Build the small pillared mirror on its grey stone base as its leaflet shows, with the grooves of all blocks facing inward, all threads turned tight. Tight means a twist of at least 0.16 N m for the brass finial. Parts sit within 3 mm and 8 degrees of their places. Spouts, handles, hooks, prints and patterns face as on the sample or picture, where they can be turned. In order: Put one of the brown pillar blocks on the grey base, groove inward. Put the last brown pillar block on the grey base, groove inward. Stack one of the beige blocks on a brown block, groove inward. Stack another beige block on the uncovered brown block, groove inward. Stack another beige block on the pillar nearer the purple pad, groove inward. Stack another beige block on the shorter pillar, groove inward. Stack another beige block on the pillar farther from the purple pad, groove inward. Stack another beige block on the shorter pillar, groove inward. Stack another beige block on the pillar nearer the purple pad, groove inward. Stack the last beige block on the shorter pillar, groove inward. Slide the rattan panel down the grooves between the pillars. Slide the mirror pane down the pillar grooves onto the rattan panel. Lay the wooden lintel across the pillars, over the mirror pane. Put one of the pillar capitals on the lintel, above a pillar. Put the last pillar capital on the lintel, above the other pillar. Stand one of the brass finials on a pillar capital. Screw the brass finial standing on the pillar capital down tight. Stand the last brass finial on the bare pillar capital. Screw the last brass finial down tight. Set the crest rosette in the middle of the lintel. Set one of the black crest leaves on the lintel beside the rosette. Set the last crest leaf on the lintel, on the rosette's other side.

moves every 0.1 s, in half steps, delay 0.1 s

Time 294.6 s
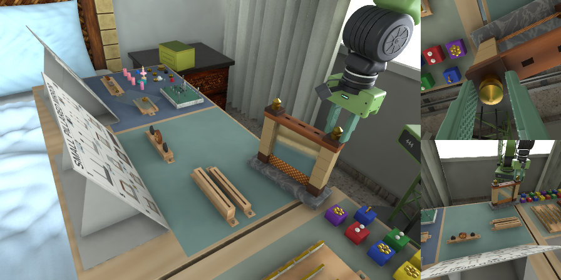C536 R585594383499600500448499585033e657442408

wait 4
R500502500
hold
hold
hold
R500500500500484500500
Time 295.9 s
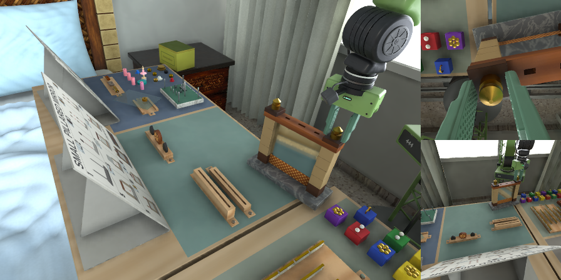C536 R585594383499600500424499565033e656443408

R500500500502420500500
R500500500502420500500
R500500500500420498500
R500500500500420498500
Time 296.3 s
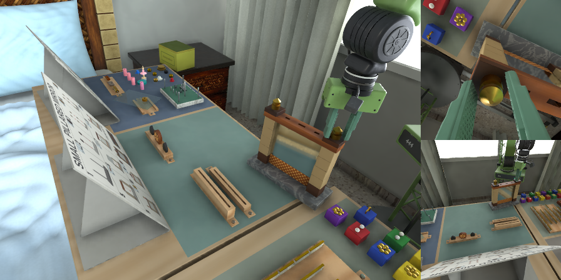C536 R586594383499600500400499508033e656443408

R500500500500420500500
R500500500500420500500
R500500500500420500500
R500500500500420500500
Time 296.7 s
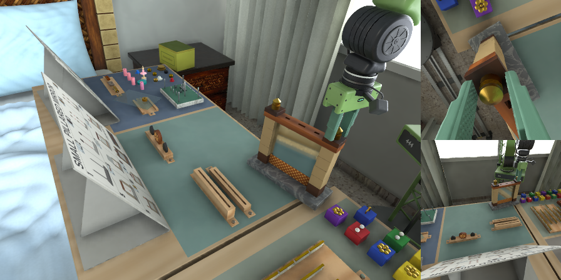C536 R585594384500600500414500450033e656443408

R500500500500420500500
R500500500500420500500
R500500500502422500500
R500500500502438500500
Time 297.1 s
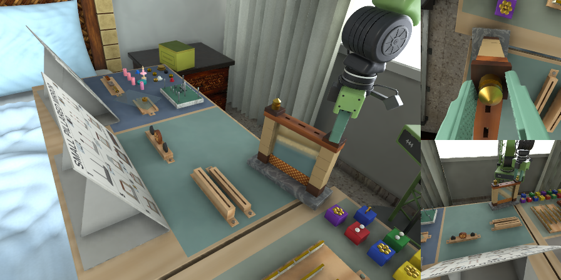C536 R586594384499600500465500406033e656443408

R500500500500458500500
R500500500500478500500
hold
hold
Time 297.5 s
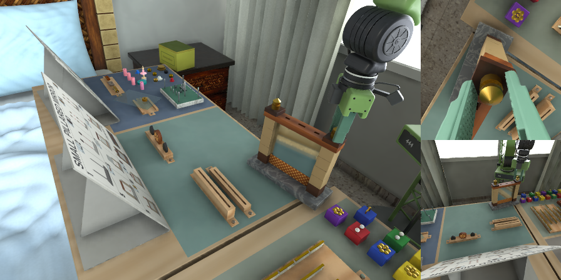C536 R585594383499600501485500401033e656443408

hold
R500500500500500500480
hold
hold
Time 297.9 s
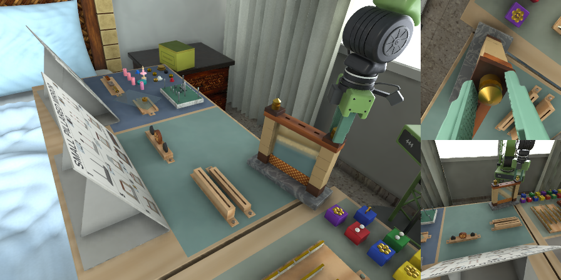C536 R585594383499600501485500401023e656443408

hold
hold
hold
R500500500500504500500
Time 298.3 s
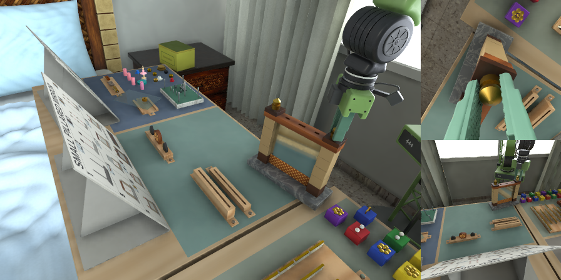C536 R585594383499600501485500401021e656443408

R500504500500516500500
R500508500500530500500
R500510500500540500500
R500510500498544500500
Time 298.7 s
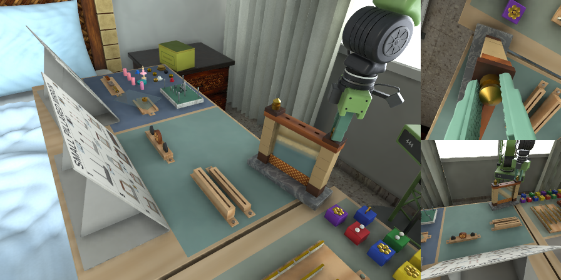C536 R585594383499600501465500406021e656443408

R500510500498546500500
R500510500500548500500
R500510500500544500500
R500510500500538500500
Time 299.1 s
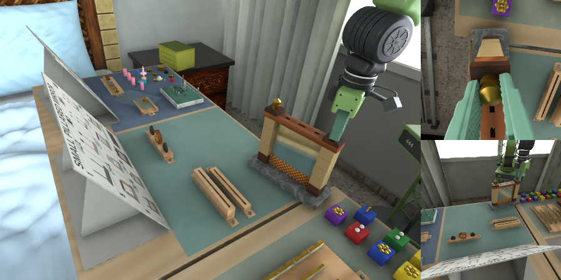C536 R585594383499600501437500423021e656443408

R500510500500528500500
R500510500500520500500
R500510500500516500500
R500510500500514500500
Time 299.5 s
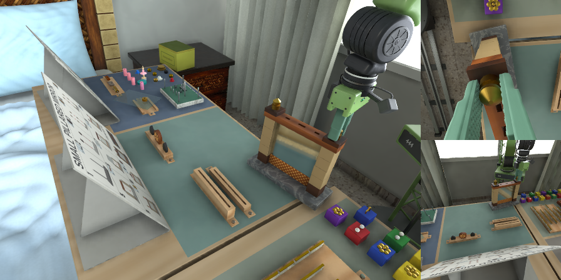C536 R585594383499600501426500432021e656443408

R500510500500514500500
R500510500500516500500
R500510500500516500500
R500510500498516500500
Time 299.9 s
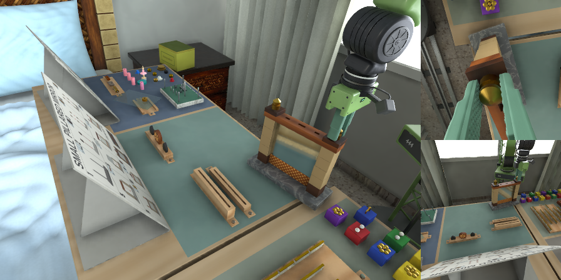C536 R585594383499600501420500440021e656443408

R500500500500500500500
hold
hold
hold
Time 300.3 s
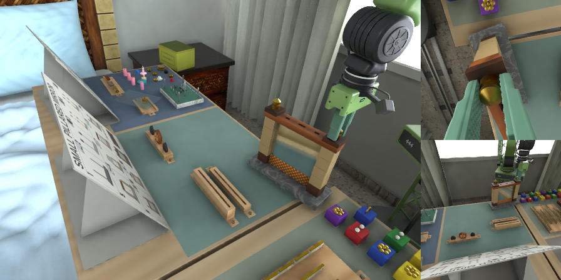C536 R585594383499600501420500440021e656443408

hold
R500504500
R500508500
R500510500500504500500
R500510500500510500500
R500510500500516500500
R500508500500516500500
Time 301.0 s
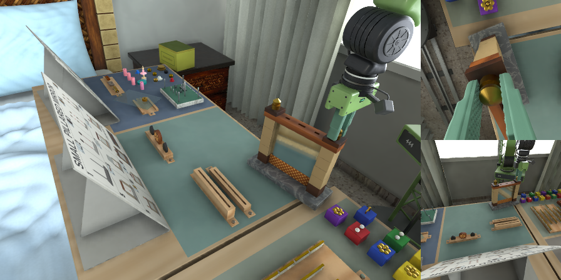C536 R585595383499600501417500444021e656443407

R500504500500512500500
R500502500
R500500500
hold
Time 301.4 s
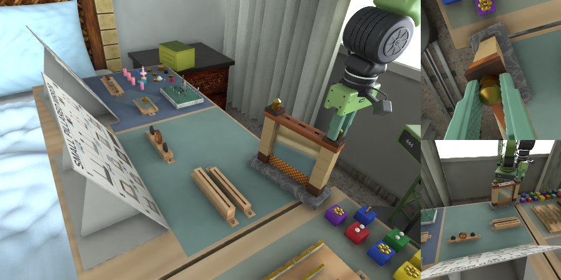C536 R585595383499600501415500448021e656443408

hold
R500500500500504500512
hold
R500500500500502500500
hold
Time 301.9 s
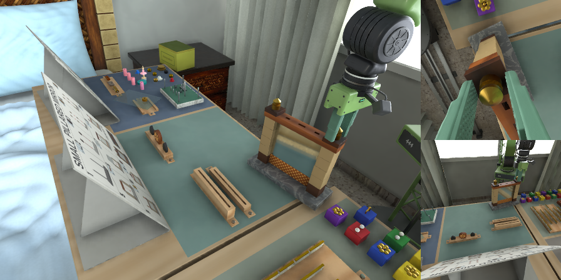C536 R585594383499600501414500449033e656443407

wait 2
R500488500
R500472500
R498456500
R492452504
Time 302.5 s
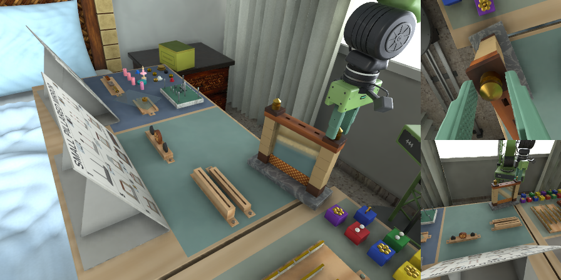C536 R585591383499600501414500449033e658442408

R470466514
R444488525
R424514533
R414528537
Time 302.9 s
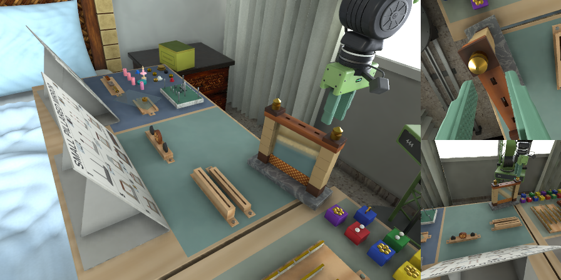C536 R577585387499600501414500449033e655442411

R409536539
R409540539
R411540541500498500500
R411540539
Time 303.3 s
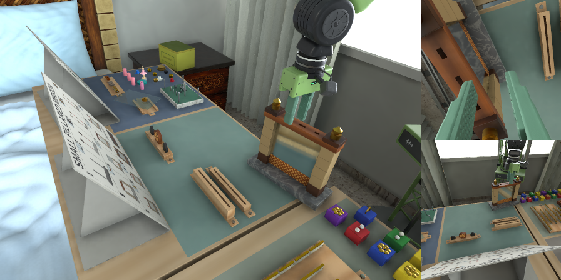C536 R557593396500600501414500448033e637451413

R411540539
R411538539
R411540539
R411540541498500502500
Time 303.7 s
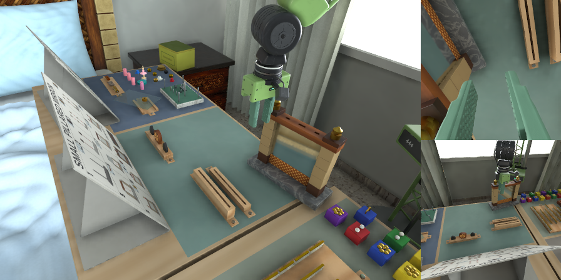C536 R540600404500600501415501448033e624459416

R411540539
R411538539
R410540537
R411540541500498500500
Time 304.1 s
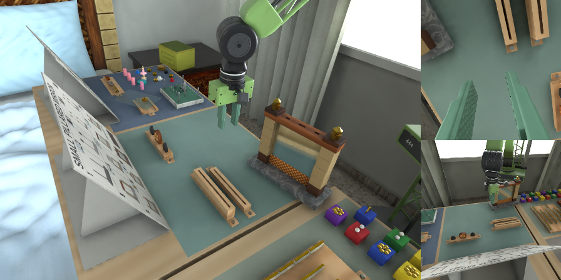C536 R517610413500600500415500448033e604474422

R411540539
R411538539
R411538539
R413538539
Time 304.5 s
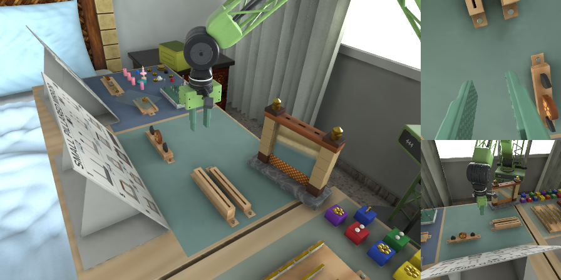C536 R498618422501600500415500447033e589490427

R411538541
R411534539
R414532537
R424524533500498502500
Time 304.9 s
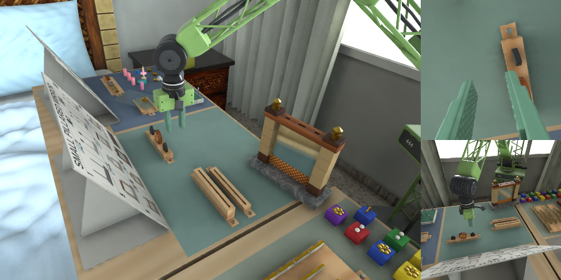C536 R480625430501600500415500447033e579503430

R444516525
R466508514
R484502506
hold
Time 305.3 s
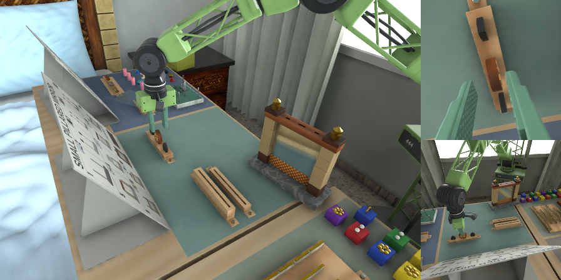C536 R468629436500600500416500446033e571515434

hold
hold
R500508500500500500493
R500518500
R500530500
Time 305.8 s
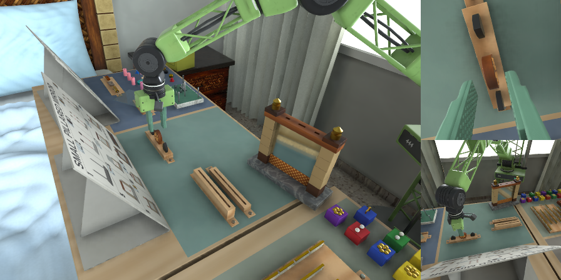C536 R467630436500600500416500446027e571517434

R500536500
R500536500
R500528500
R500520500
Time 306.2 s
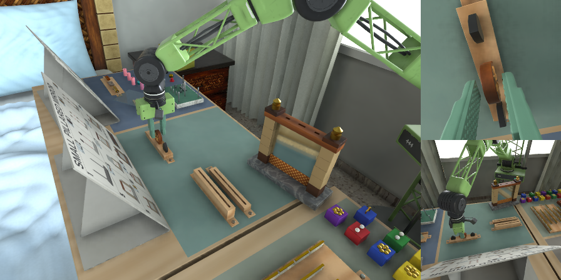C536 R467638436500600500416500446026e569520434

R500516500
hold
R500502500
hold
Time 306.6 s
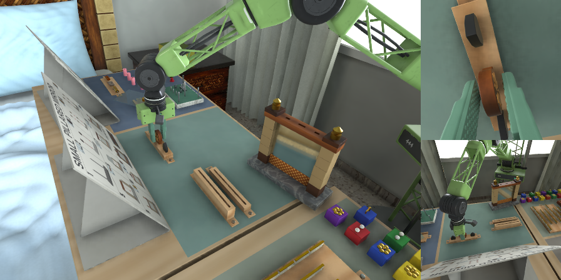C536 R467641436500600500416500446026e568521434

hold
R500500500500500500473
hold
hold
hold
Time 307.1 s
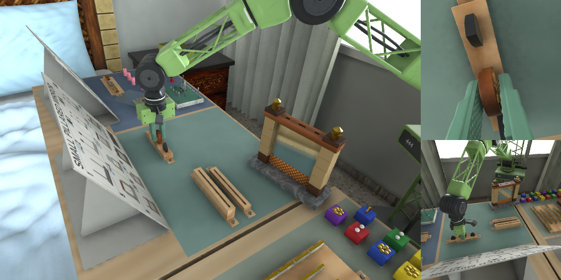C536 R467641436500600500416500446011e568521434

hold
hold
hold
hold
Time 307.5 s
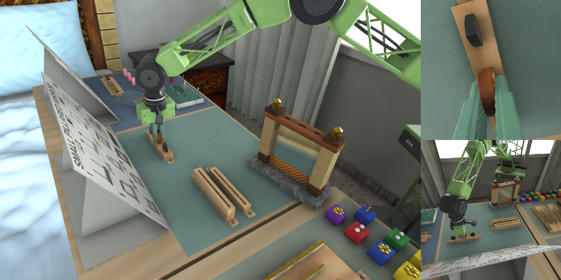C536 R467641436500600500416500446010e568521434

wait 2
R500488500
R502472498
R514452494
R528440488
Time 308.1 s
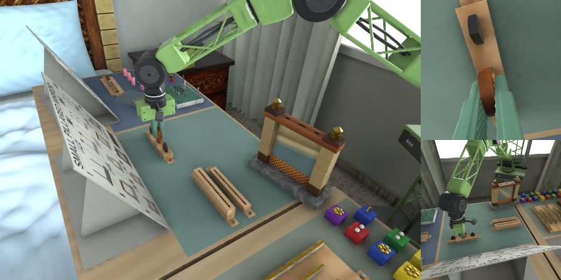C536 R468635435500600500416500446010e570517434

R552436475500498500500
R572446465500496500500
R583454461500496498500
R587458461500496498500
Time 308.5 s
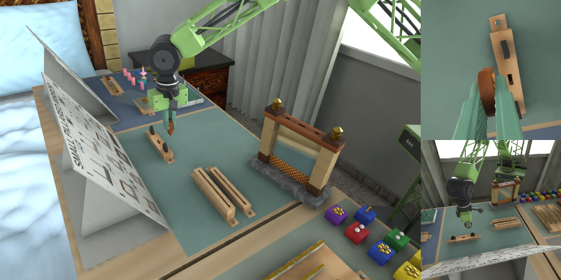C536 R480624430499600500417499445010e578504431

R587462459500496498500
R587460457500496498500
R587462459500496498500
R587462461500496498500
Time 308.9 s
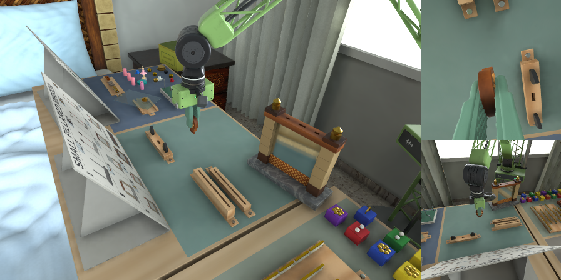C536 R499615421500600500418500442010e592487425

R587462459500496498500
R587462459500496500500
R587462459500494500500
R587462459500494498500
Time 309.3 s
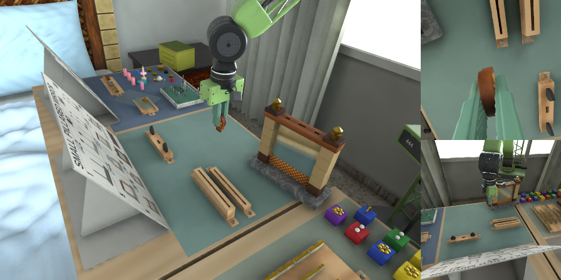C536 R521606410499600500421499439010e611469419

R587462459500496498500
R589462461500496498500
R590462463500496498500
R590466467500496498500
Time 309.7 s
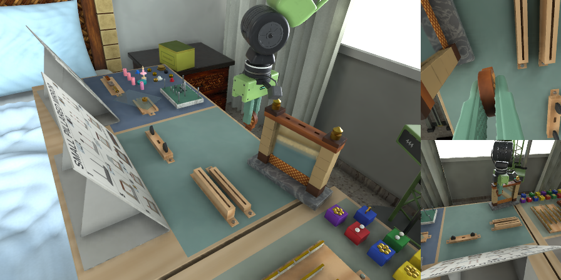C536 R541598402500600500423500436010e626458415

R594466473500496500500
R596470481498496500500
R592476493498496498500
R580484505
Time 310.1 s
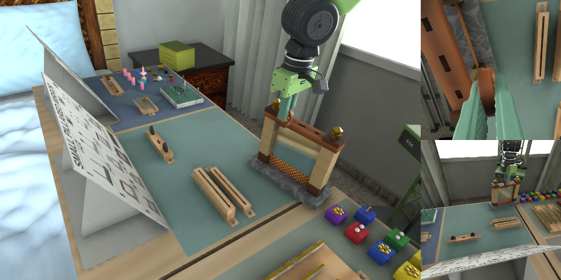C536 R562591398499600500425499434010e643448415

R556492513
R534498516
R514502510
hold
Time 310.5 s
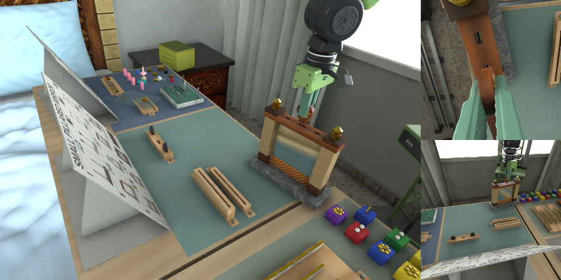C536 R570590400500600499425500434010e650444416

hold
hold
hold
R500504500
R500508500
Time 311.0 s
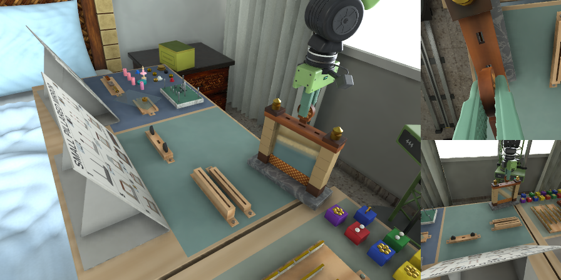C536 R570590400500600500425500434010e649445416

R498510500
R498510500
R500512500
R500510500
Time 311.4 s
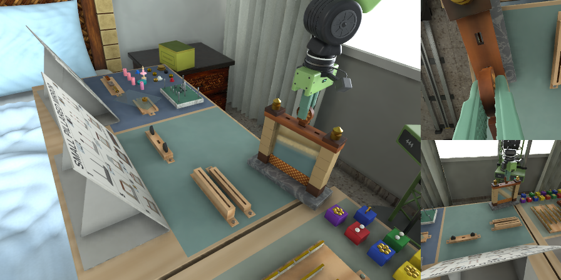C536 R570592400500600500425500434010e648445416

R500508500498498498500
R500500500500500500500
hold
R500498498500500500500
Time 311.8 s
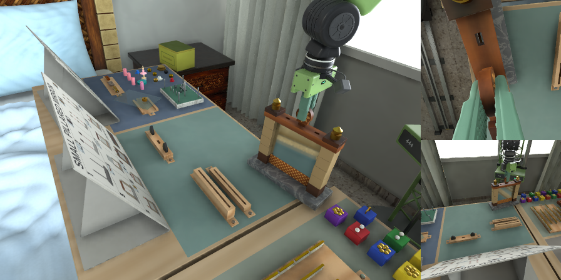C536 R570593400500600500425500434010e648445416

hold
hold
hold
R500502500498498500500
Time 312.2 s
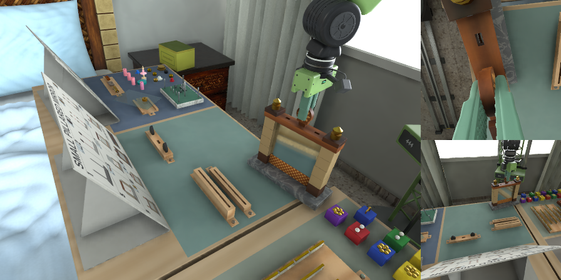C536 R570593400501600500425500434010e647445416

R500504500
R500506500
R500506498
hold
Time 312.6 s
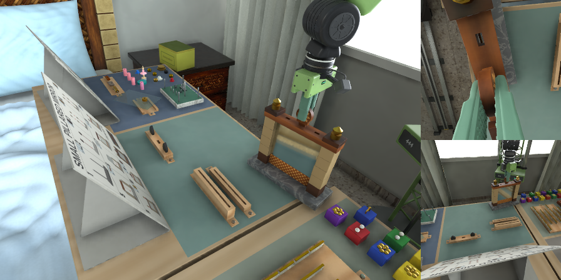C536 R570594400501600499426500433010e647446416

R498502500
hold
hold
R500506498
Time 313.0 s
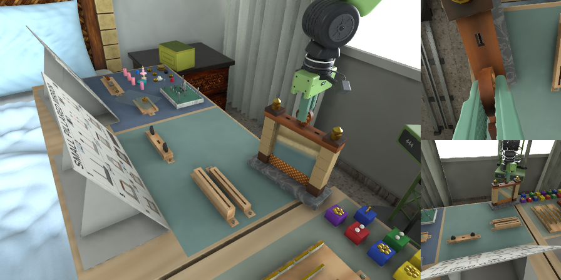C536 R570594400501600499426500433010e647446416

R500512498
R500516498
R498516500
R498518500
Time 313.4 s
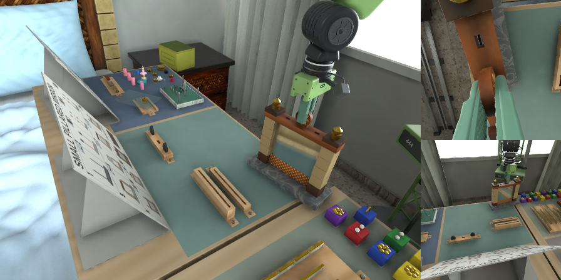C536 R570596400501600499426500433010e645446416

R498522500
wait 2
R500518500
R500514500
R498510500
R498506500
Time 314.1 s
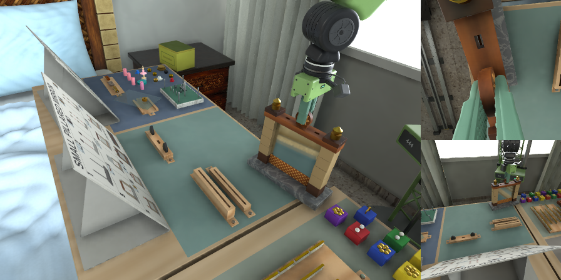C536 R570596400501600499426500433010e646447416

hold
hold
R500500500500500500500
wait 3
R500500500500500500513
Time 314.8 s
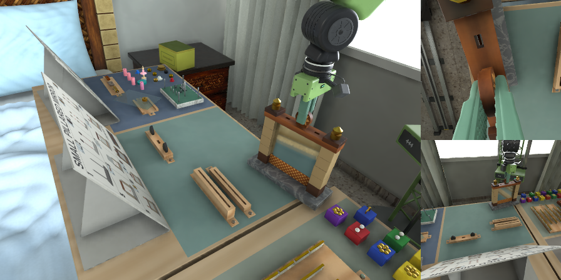C536 R570596400501600499426500433010e646446416

hold
hold
hold
hold
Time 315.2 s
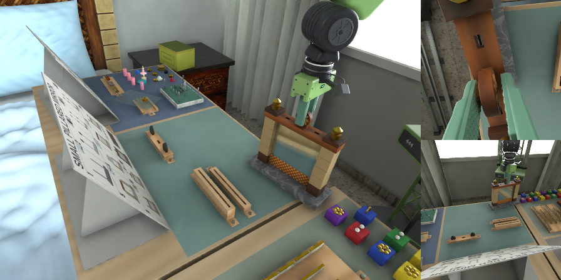C536 R570596400501600499426500433024e646446416

hold
R500490500498500500500
R500478500
R500460500
R492448500
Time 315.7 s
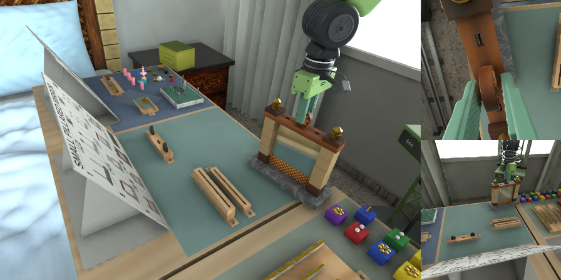C536 R570592400501600498426500433024e649445417

R470450508
R442464515500502500500
R416484519500504500500
R404496523500504500500
